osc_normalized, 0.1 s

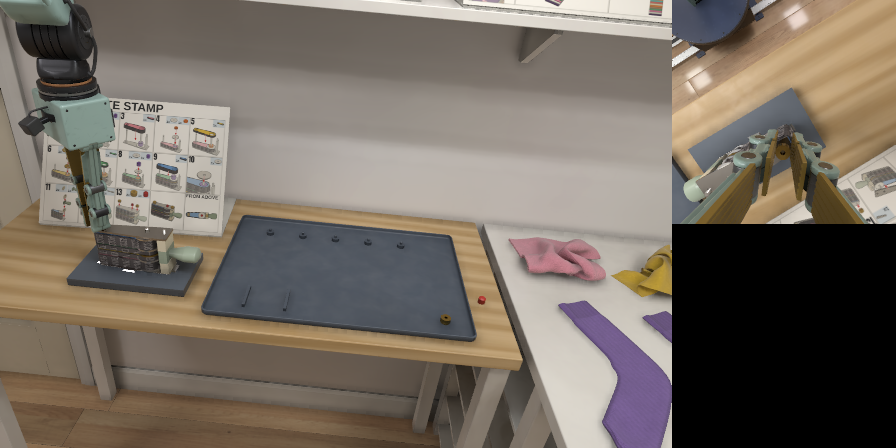R 690 79 131, 0 -1 -100, 63 78 -1, 18. Base. Camera -104 -395 644, 86 1 -52, 6 -100 8

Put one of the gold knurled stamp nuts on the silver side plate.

[0.009, 0.005, 0.000, 0.001, 0.003, -0.237, 0.88, 0.000, 0.000, 0.000]
